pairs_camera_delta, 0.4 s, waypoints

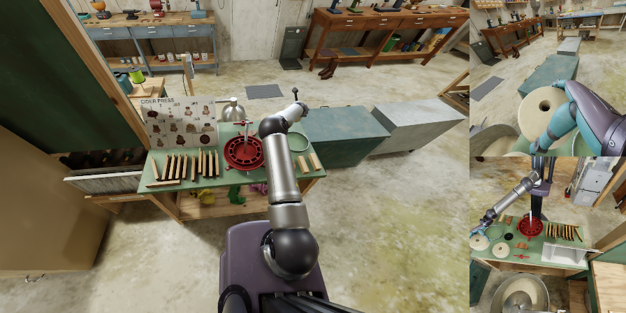R 385 -296 1011, -18 -8 98, 96 -21 16, 96, tips 15 -22 118, 22 113 120, 3 112 122, -13 109 120, -28 104 102. Base. Camera 773, 0 -59 -81

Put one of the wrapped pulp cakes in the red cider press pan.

position x=-46 y=-31 z=-108 rotation rx=-0.2 ry=-12.5 rz=-17.0 thumb thumb_x=+0 thumb_y=+31 thumb_z=+7 index index_x=-2 index_y=-26 index_z=+6 middle middle_x=+1 middle_y=-16 middle_z=+2 ring ring_x=+1 ring_y=-9 ring_z=+3 little little_x=+0 little_y=+0 little_z=+0 | base forward=+0 left=+0 turn_left=+0.0
